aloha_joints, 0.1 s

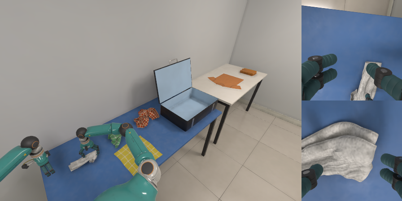R joints 117 42 -79 74 -85 88 -10, 594 -66 61, 0 -1 -100, -38 -92 1, 80, tips 0 -49 146, 12 48 147, -12 48 147. L joints 136 67 -89 94 -68 91 58, 532 172 204, 1 -1 -100, 100 6 1, 40, tips 0 29 146, 12 -28 146, -12 -28 146. Torso joints 365. Base. Camera -232 22 1011, 63 -53 -56, -65 -76 -1
[2.377, 1.175, -1.558, 1.640, -1.179, 1.594, 1.019, 0.32, 0.000, 0.029, 0.146, 0.012, -0.028, 0.146, -0.012, -0.028, 0.146, 2.039, 0.740, -1.386, 1.295, -1.486, 1.527, -0.178, 0.64, 0.000, -0.049, 0.146, 0.012, 0.048, 0.147, -0.012, 0.048, 0.147, 0.365, 0.000, 0.000, 0.000]

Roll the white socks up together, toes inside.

[2.377, 1.174, -1.558, 1.639, -1.179, 1.594, 1.018, 0.32, 0.000, 0.030, 0.145, 0.012, -0.029, 0.146, -0.012, -0.029, 0.146, 2.006, 0.729, -1.398, 1.294, -1.509, 1.493, -0.177, 0.64, 0.000, -0.050, 0.146, 0.012, 0.049, 0.147, -0.012, 0.049, 0.147, 0.365, 0.000, 0.000, 0.000]
